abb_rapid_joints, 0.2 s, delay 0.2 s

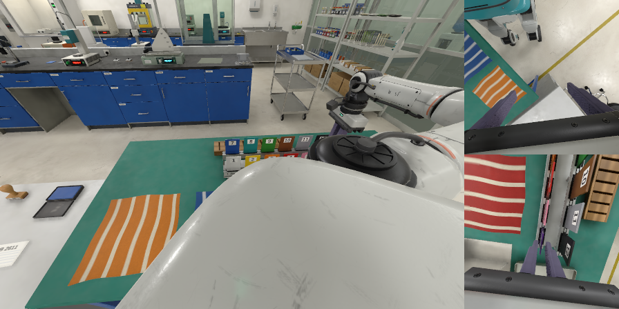R joints 86 139 -93 87 -87 85 -85, -3 -708 128, 0 0 -100, 54 -84 0, 18. L joints 128 40 -101 103 -59 97 -118, 405 173 338, 0 0 -100, 0 100 0, 128. Torso joints 394. Base. Head -62 42. Camera 109 -74 550, 35 -66 -67, -88 -47 0
T_ROB_R: MoveAbsJ [85.9,139.2,-92.7,87.3,-86.8,84.7,-84.5], vmax, fine, tool0;
T_ROB_R: g_MoveTo 17.9;
T_ROB_L: MoveAbsJ [127.7,40.1,-100.9,102.6,-59.2,97.3,-118.1], vmax, fine, tool0;
T_ROB_L: g_MoveTo 128.0;
Set_torso [393.8];
Set_base [0.0,0.0,0.0];
Set_head [-62.0,41.9];

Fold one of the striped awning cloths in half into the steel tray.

T_ROB_R: MoveAbsJ [80.7,139.5,-81.3,86.3,-83.2,93.1,-84.9], vmax, fine, tool0;
T_ROB_L: MoveAbsJ [127.7,40.0,-100.9,102.6,-59.2,97.3,-118.1], vmax, fine, tool0;
